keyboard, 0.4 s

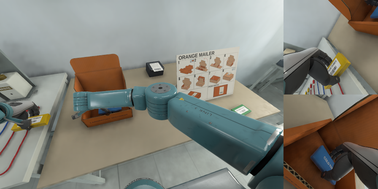R -188 481 350, 34 94 8, -25 1 97, 52, tips 15 12 124, 21 78 125, 4 79 125. L -467 392 215, -28 96 -8, 25 0 -97, 42, tips 15 -15 124, 21 -71 125, 4 -72 125. Base. Head -14 47. Camera 513, 0 73 68, 100 0 0

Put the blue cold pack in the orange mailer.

R> f12 x15 L> x15 thumb 1 0 0 index 0 1 -1
